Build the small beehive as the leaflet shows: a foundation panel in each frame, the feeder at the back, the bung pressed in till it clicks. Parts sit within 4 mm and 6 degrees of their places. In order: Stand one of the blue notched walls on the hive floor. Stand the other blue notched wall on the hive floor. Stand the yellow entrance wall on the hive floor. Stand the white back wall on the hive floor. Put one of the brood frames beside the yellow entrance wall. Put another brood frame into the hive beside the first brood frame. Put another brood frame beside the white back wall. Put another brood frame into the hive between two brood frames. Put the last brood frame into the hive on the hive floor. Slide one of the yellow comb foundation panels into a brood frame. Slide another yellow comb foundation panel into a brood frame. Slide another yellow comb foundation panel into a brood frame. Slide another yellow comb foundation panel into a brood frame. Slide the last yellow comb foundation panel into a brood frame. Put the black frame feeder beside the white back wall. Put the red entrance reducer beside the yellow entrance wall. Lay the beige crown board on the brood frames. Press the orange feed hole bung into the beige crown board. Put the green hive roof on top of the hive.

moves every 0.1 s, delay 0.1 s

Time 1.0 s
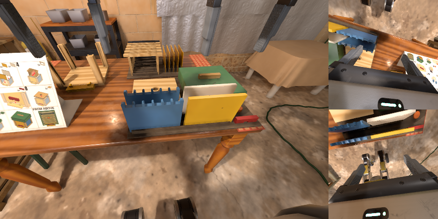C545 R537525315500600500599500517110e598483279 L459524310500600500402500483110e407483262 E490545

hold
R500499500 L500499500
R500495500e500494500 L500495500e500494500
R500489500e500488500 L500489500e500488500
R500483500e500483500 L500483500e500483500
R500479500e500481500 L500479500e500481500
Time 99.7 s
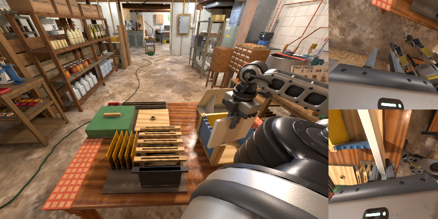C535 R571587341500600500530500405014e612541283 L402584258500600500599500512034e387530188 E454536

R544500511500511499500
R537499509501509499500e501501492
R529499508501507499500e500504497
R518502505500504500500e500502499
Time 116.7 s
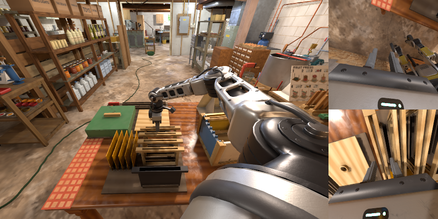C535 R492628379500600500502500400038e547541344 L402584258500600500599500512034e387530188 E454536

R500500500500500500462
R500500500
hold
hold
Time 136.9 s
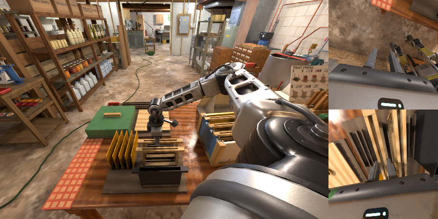C535 R493626354500600500502500400021e556537343 L402584258500600500599500512034e387530188 E454536

R501458500
R509454502
R519454503
R528457504500499499500
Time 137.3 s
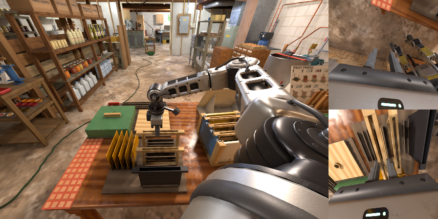C535 R495609354500600500502500400021e563533341 L402584258500600500599500512034e387530188 E454536

R533459506
R537463507500499500500
R542468507500499500500
R546476508499498499500
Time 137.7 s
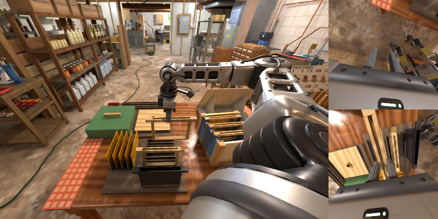C535 R508590357499600501503501400021e577532334 L402584258500600500599500512034e387530188 E454536

R549483509
R552491510500499499500
R553496510500499500500e525519473
R554499509500498500500e522521474
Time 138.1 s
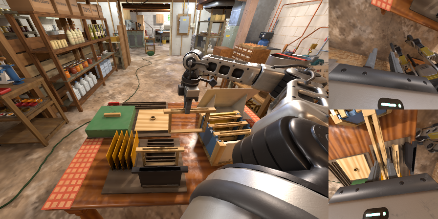C535 R530582361500600500506500400021e591537323 L402584258500600500599500512034e387530188 E454536

R553500509
R553500510500499499500
R553500510500499499500e514503479
R553500509500498499500e513497480
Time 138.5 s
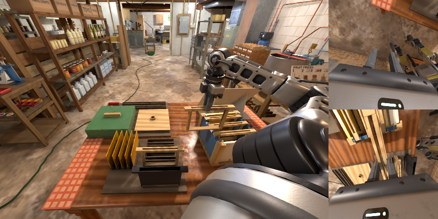C535 R553582365499600500508500400021e599545312 L402584258500600500599500512034e387530188 E454536

R553500509e512492481
R552500510501499500500e510488484
R549499509e507489489
R542499508500499499500
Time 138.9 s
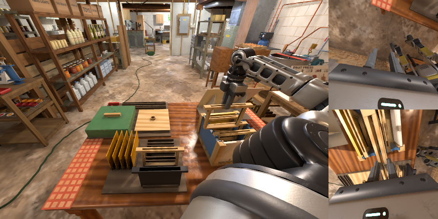C535 R577582369499600500510500401021e605542304 L402584258500600500599500512034e387530188 E454536

R532500506
R520503504500499499500
R510505502
R504504501
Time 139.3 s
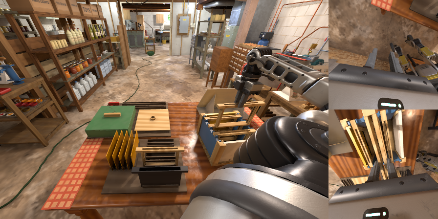C535 R591582371500600500512500401021e606540302 L402584258500600500599500512034e387530188 E454536

R501501500
hold
hold
hold
R499510500501500501500
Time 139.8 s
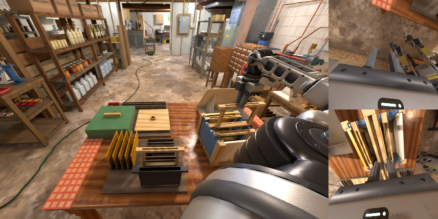C535 R592583372500600500512500401021e606540302 L402584258500600500599500512034e387530188 E454536

R500521499
R500531499
R500538500e500506499
R500541500e500507498
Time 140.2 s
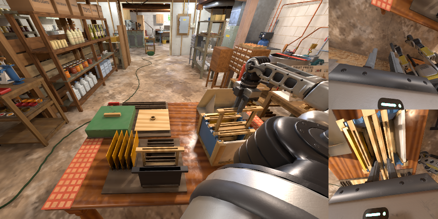C535 R592592371500600500512501401021e607540301 L402584258500600500599500512034e387530188 E454536

R500541500e499505501
R500538500e498504504
R500532501
R500524500
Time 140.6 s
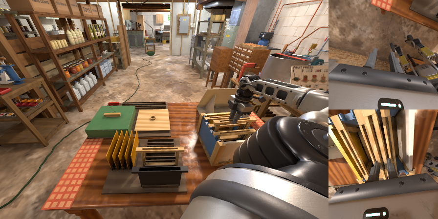C535 R592610371500600500512500401021e606543301 L402584258500600500599500512034e387530188 E454536

R500517500
R501512500
R500508500
hold
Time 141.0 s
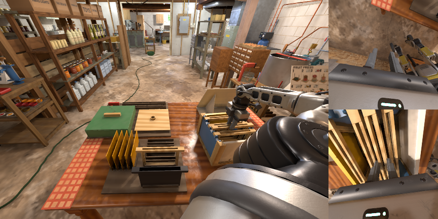C535 R592618372500600501512501401021e605543303 L402584258500600500599500512034e387530188 E454536

R500501500
R500500500
hold
hold
R500500500500500500510
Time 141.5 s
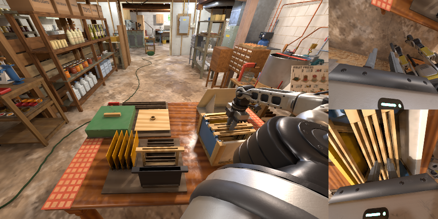C535 R592619371499600501512501401021e605543303 L402584258500600500599500512034e387530188 E454536

R500500500500500500509
hold
hold
R497494499
R493483498
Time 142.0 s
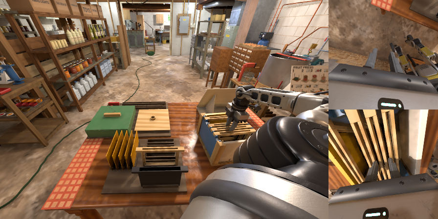C535 R592619371499600501512501401030e605543303 L402584258500600500599500512034e387530188 E454536

R481482494500501500508e503501493
R464492489e501503497
R452500486500501500500
R449502485500502500500
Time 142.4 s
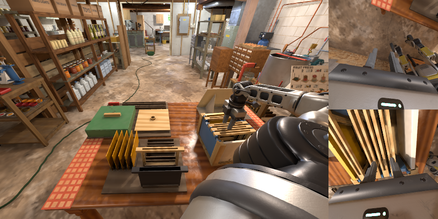C535 R583614369499600501511501401038e606543302 L402584258500600500599500512034e387530188 E454536

R449502484
R450502484499501500500e493498514
R449502485499501500500e490500518
R449502486500502501500
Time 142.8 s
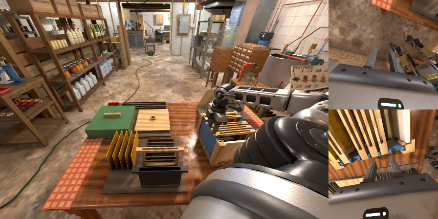C535 R561615362500600501509501400038e604542306 L402584258500600500599500512034e387530188 E454536

R449502485
R450503484499501500500
R449502485499501500500
R449502485500502500500
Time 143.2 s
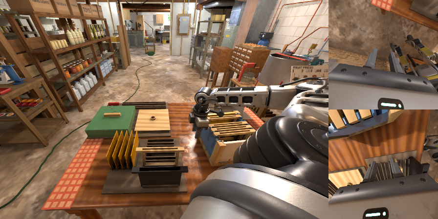C535 R538616355500600500507500400038e596540317 L402584258500600500599500512034e387530188 E454536

R449502484
R450502484500501500500
R450502485500502501500
R451502486e456493525 Le500500499
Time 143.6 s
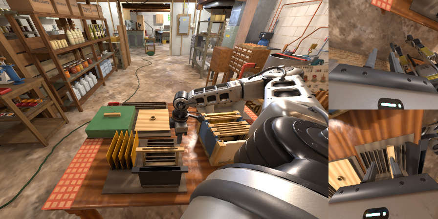C535 R516617348501600501505501400038e581537331 L402584258500600500599500512034e387530188 E454536

R456501487500501500500e457493521
R464501490500501500500e464495515
R475503492
R486505496
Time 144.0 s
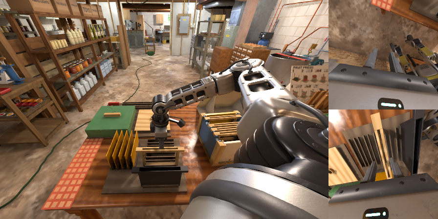C535 R497617343501600501503501400038e563534341 L402584258500600500599500512034e387530188 E454536

R494505498
hold
hold
hold
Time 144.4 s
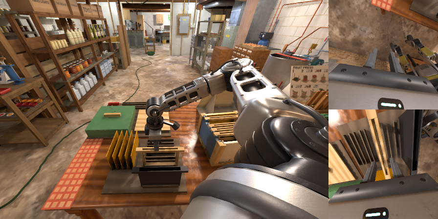C535 R493619341500600500502500400038e558535342 L402584258500600500599500512034e387530188 E454536

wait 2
R501508501
R501516501
R500518500499501500500
R500515500
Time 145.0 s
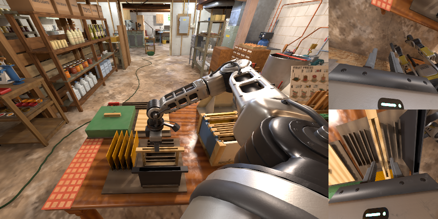C535 R493623342500600501503501400038e558536342 L402584258500600500599500512034e387530188 E454536

R500511500500500500500
R500507500
R500504500
hold
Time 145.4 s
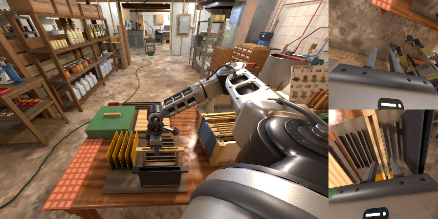C535 R493628342500600500502500400038e556538343 L402584258500600500599500512034e387530188 E454536

hold
R500499500500500500462
hold
hold
